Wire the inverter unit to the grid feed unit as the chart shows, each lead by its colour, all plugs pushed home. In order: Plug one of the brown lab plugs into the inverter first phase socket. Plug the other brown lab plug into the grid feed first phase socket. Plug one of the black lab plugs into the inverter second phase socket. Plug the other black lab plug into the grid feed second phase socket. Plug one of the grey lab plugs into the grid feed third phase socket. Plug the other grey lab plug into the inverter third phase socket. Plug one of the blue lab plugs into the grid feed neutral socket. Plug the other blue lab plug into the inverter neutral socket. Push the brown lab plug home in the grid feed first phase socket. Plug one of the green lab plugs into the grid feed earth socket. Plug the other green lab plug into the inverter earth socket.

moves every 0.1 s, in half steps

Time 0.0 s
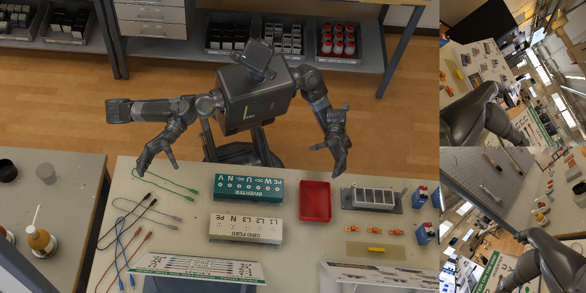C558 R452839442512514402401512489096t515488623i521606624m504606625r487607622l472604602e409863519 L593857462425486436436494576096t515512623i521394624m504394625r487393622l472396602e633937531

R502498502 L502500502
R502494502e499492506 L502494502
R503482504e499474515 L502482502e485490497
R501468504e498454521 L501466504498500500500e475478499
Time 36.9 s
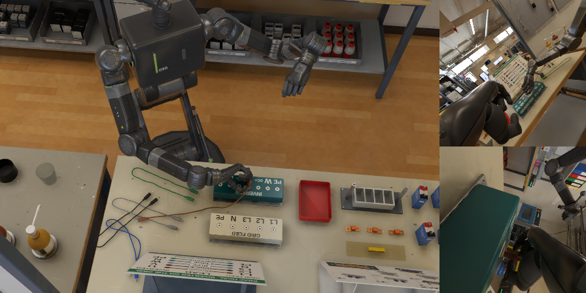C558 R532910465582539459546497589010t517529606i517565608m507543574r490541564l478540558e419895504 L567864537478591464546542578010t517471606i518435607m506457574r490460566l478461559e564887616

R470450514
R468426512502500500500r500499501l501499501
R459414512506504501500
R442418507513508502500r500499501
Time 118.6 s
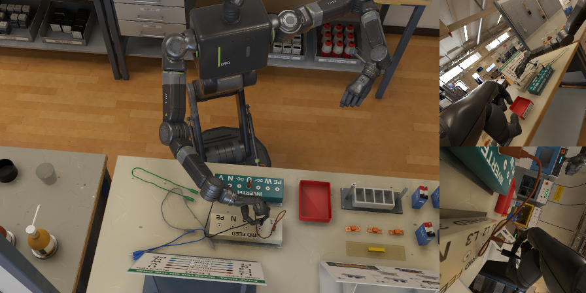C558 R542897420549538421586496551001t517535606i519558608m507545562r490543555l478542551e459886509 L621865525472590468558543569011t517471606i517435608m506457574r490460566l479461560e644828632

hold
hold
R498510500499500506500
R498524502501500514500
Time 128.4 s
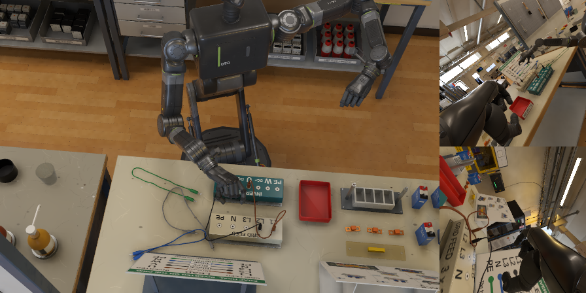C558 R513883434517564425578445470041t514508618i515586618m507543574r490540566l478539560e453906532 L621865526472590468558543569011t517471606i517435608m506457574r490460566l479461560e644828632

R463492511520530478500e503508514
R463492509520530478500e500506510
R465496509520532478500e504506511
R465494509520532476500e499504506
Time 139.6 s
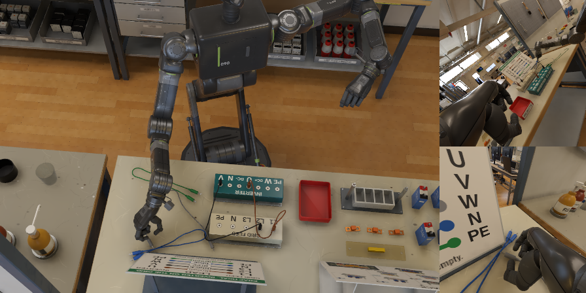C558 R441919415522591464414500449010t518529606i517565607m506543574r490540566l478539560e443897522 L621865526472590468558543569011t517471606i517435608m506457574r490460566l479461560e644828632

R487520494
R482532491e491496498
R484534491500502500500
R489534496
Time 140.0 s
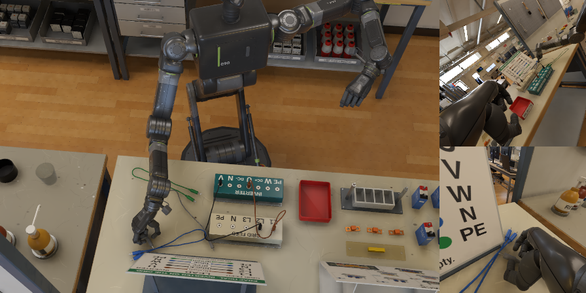C558 R438924414521591463413500450010t518529606i517565607m506543574r490540566l478539560e442896522 L621865525472590468558543569011t517471606i517435608m506457574r490460566l479461560e644828632

R496528499
R498522500
R498518500
R500512500
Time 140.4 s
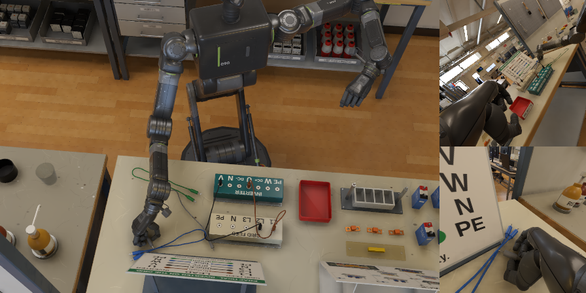C558 R438929414521591463413500450010t518529606i517565607m506543574r490540566l478539560e443897522 L621865526472590468558543569011t517471606i517435608m506457574r490460566l479461560e644828632

R500508500
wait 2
Rt500499501
Rt499499501
hold
R498506500502494500500t500504501i501495501
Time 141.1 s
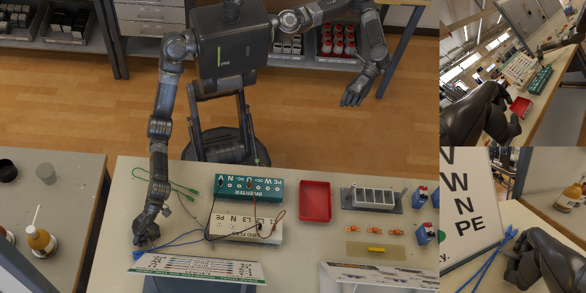C558 R438929414521591463413500450009t518530606i517565607m506543574r490540566l478539560e443897522 L621865526472590468558543569011t517471606i517435608m506457574r490460566l479461560e644828632

R498506500502482500500
R498506500502478500500
R498506500500484500500t499503500i500495500
Ri500495500
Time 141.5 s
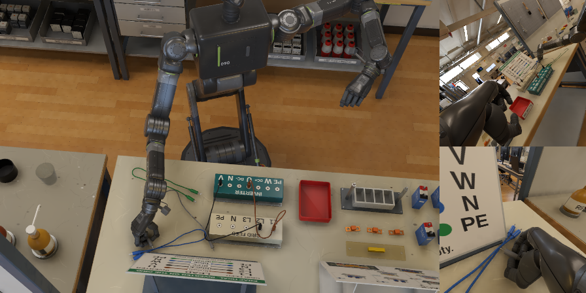C558 R438929414525591466419500441003t518534607i518560608m506543574r490540566l478539560e440897523 L621865526472590468558543569011t517471606i517435608m506457574r490460566l479461560e644828632

R498506500i500495500
Rt500501498i501497498m500500499
Rt501508495i502492494m500500497r500500497l501500498
R498504500t502515491i503486490
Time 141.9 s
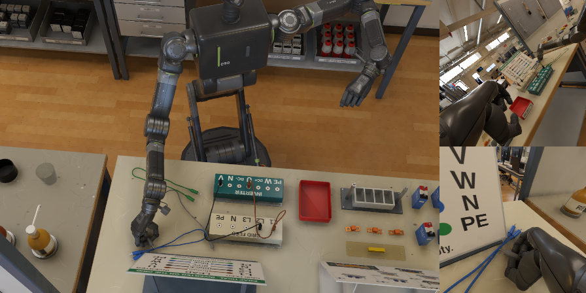C558 R438929414525591466420500441001t518534605i519557607m506543573r490540565l479539559e440897523 L621865526472590468558543569011t517471606i517435608m506457574r490460566l479461560e644828632

R498496500t501515492m500500497r500500497l501500497
R498482500t501516492i502485492m500500497r500500497l501500497
R498464500t501512495i502489495m500500497r500500497
R498454500t501507497i501493497m500500497r500500497l500500498
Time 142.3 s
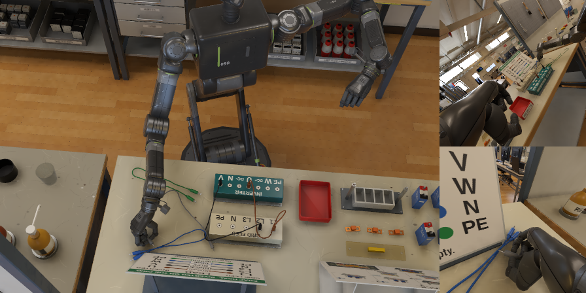C558 R438925414525591466420500441000t517535605i521557607m506543569r490540561l479539555e440897523 L621865525472590468558543569011t517471606i517435608m506457574r490460566l479461560e644828632

R500452500t501506497m500500497r500500497l500500498
R500462500m500500497l500500498
R500472498i500493497m500500497r500501497l500501498
R498486498
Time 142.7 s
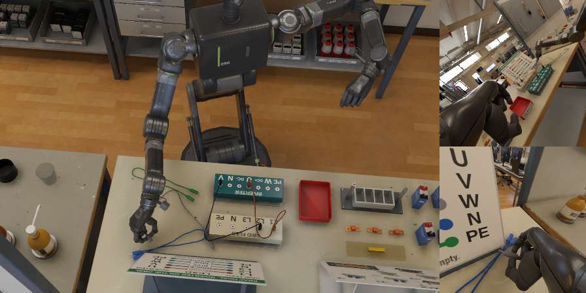C558 R438919414525591466420500441000t518535606i519557608m506544565r490540558l479540553e439895522 L621865526472590468558543569011t517471606i517435608m506457574r490460566l479461560e644828632

Rm500501497l500501498
hold
Rr499501499l500501499
hold
R498496502
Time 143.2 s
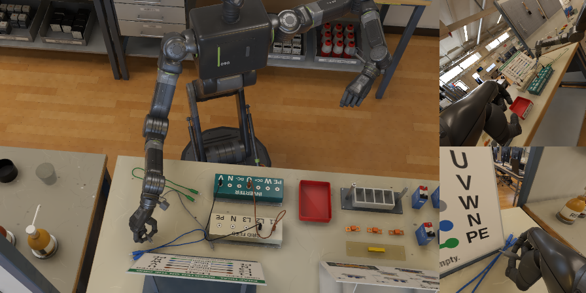C558 R438918414525591466420500441001t518535606i518557608m506545563r490542557l478541551e439895521 L621865526472590468558543569011t517471606i517435608m506457574r490460566l479461560e644828632

R501480506498496502500t502506497r500502499
R506460511495490507500
R512428518491480516500
R515404526486474521500e463498517
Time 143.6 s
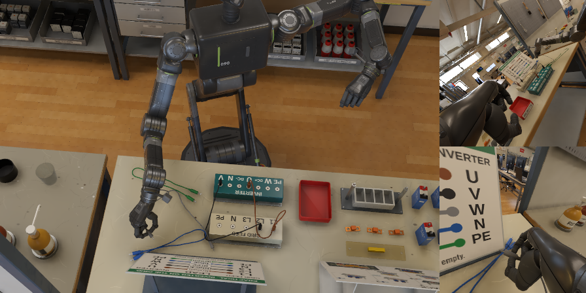C558 R439909416522591464425492434001t519535606i518557608m506545563r490543556l478541551e437896523 L621865525472590468558543569011t517471606i517435608m506457574r490460566l479461560e644828632

R518388529484472525500e454494517
R519388533484470525500t501508496i502491495l500501500
R517388534484470525500t501510495i502490494
R515390536484470523500t501512494i503488493
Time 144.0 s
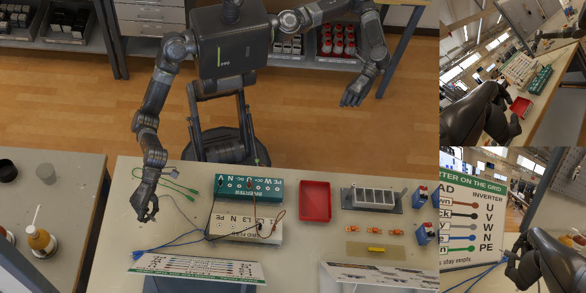C558 R442888422514589457442473424001t519535605i519557608m506545563r490543556l478542551e429894525 L621865526472590468558543569011t517471606i517435608m506457574r490460566l479461560e644829632

R516390540484470523500t501514493i503487492
R514388542484468525500t501515492i503486491
R513386544484468525500t502516491i504485490
R513386544484470525500t502517491i504484490m500501500e449458500
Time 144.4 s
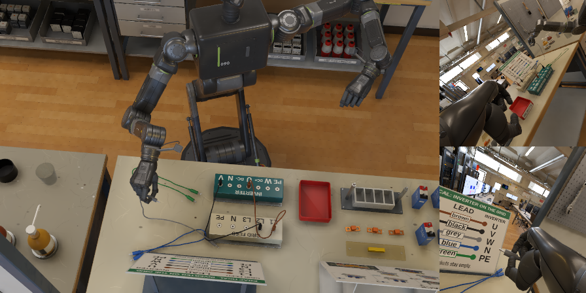C558 R445867430509586450464456418000t518535605i519556607m506545563r490543556l478542551e420889526 L621865526472590468558543569011t517471606i517435608m506457574r490460566l479461560e644829632

R514386542482470526500
R514386542482470526500
R512388542484468525500
R508390543484468525500t501515492i503485490
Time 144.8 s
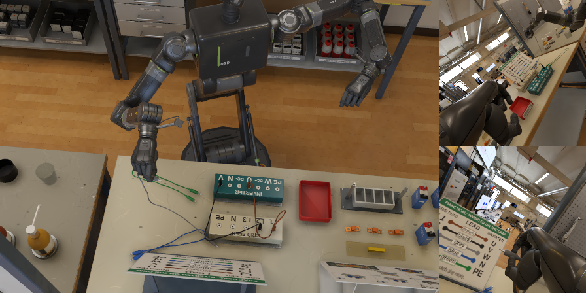C558 R447845438505581442489443419001t519535606i519556608m506545563r490543556l478542551e412880524 L621865526472590468558543569011t517471606i517435608m506457574r490460566l479461560e644828632

R496392542484470523500t502513494i503487492
R483398538484472523500t502514493i503486491
R472404534486472523500t502516492i503484490
R465410531486474521500t501512494i502488493l500500499
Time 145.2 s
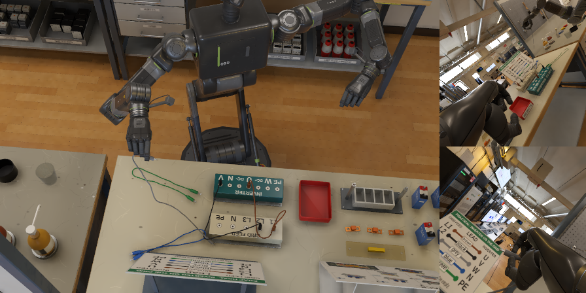C558 R444826445504576435513435425001t519535606i519556608m506545563r490543556l478542551e404869525 L621865526472590468558543569011t517471606i517435608m506457574r490460566l479461560e644828632

R466424527489478516500t501509496i502490495m500500499
R472438522490482514500t501507497i500491495
R477452517492486512500l501500500
R480456514492486510500t502508496
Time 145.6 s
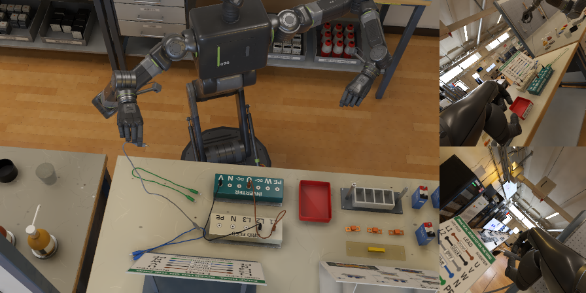C558 R438814449505572430528432432001t518534607i519556608m506545562r490543556l478542550e398862527 L621865526472590468558543569011t517471606i517435608m506457574r490460566l479461560e644828632

R488464510492486510500i501492495m500500501
R499478506492486512500
R524508496491482516500
R550538484488476521500
